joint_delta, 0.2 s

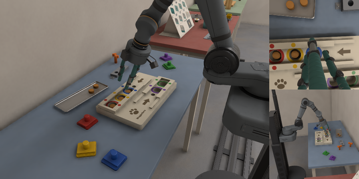R joints -19 16 16 130 -14 15 -29, 584 60 76, 35 -2 -94, 58 -78 24, 48. Torso joints 685. Base. Camera 161 763 555, 40 -74 -54, -88 -47 0

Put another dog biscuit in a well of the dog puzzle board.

R531455502495492504429514 B500500500
